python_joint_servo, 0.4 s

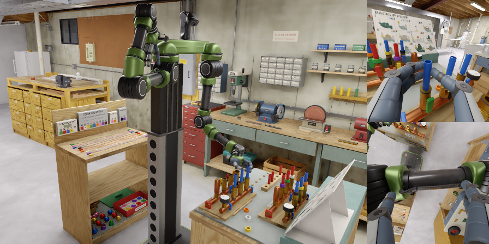R joints 68 80 130 1 110 -1, 144 -380 1643, 0 1 -100, 39 -92 0, 126, tips 0 -75 146, 12 74 147, -12 74 147. L joints -7 -13 87 94 -64 -15, 504 16 1055, 86 -50 -7, -50 -87 -2, 8, tips 0 12 144, 12 -14 147, -12 -14 147. Torso joints 838. Base. Camera 1153 -1351 1733, -61 74 -27, 77 64 3
right.servo_j([1.194, 1.390, 2.267, 0.011, 1.926, -0.014])
right.gripper.move(0.126)
right.move_thumb(0.000, -0.075, 0.146)
right.move_index(0.012, 0.074, 0.147)
right.move_middle(-0.012, 0.074, 0.147)
left.servo_j([-0.115, -0.235, 1.515, 1.644, -1.109, -0.263])
left.gripper.move(0.008)
left.move_thumb(0.000, 0.012, 0.144)
left.move_index(0.012, -0.014, 0.147)
left.move_middle(-0.012, -0.014, 0.147)
torso.move(0.838)
base.move(0.000, 0.000, 0.000)

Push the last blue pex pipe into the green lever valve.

right.servo_j([1.196, 1.387, 2.269, 0.012, 1.927, -0.015])
left.servo_j([-0.115, -0.234, 1.516, 1.645, -1.111, -0.265])
left.move_thumb(0.000, 0.013, 0.144)
left.move_index(0.012, -0.016, 0.147)
left.move_middle(-0.012, -0.015, 0.147)
